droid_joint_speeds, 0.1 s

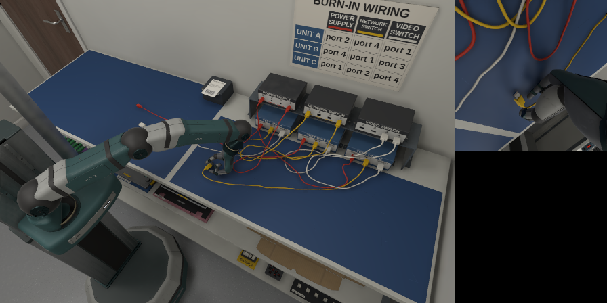R joints -52 71 43 99 51, 360 447 886, -83 -31 -47, 55 -31 -78, 15, tips 15 25 124, 16 65 125, 7 45 66. Torso joints 632. Base. Camera 831 -41 1819, -38 49 -78, 86 50 -10

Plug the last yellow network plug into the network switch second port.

[0.00, -0.01, 0.01, -0.01, 0.00, 0.81, 0.000, 0.000, 0.000, 0.000, 0.011, -0.002, 0.000, 0.000, 0.000, -0.001, 0.000, 0.000, 0.00]
